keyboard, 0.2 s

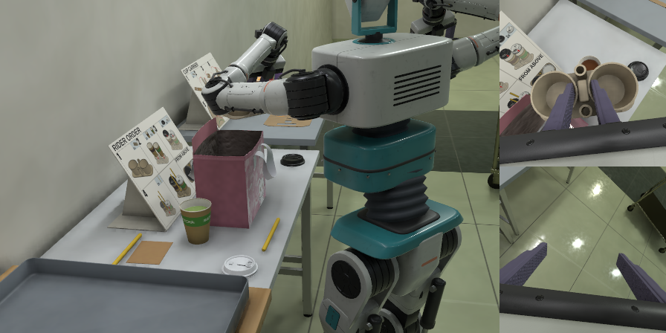R 587 367 1946, 14 78 61, 93 -31 18, 128. L -15 461 1829, -29 83 47, 86 1 52, 32. Base. Camera 775, -2 36 93, 100 5 0

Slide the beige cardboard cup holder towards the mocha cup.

L> d27 f36 w27 q6 x2
